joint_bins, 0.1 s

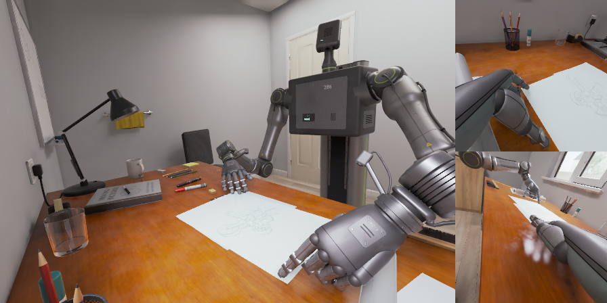R joints 15 8 112 54 -89 -26, 543 -113 713, -4 36 -93, 60 75 26, 33, tips 66 124 89, 31 167 120, 5 181 123, -21 173 115, -47 146 100. L joints 38 34 65 69 -76 4, 762 347 768, -15 -60 -79, -99 14 8, 83, tips 18 13 147, 19 -124 148, 7 -52 88, -12 -48 78, -25 -47 71. Torso joints 604. Camera 1100 558 1057, -58 -80 -18, -80 59 -7

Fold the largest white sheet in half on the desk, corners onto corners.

128 128 128 128 128 128 74 128 128 128 128 128 128 128 128 128 128 128 128 128 128 129 128 126 130 129 125 127 185 128 128 128 128 128 128 128 128 128 128 128 128 128 128 128 128
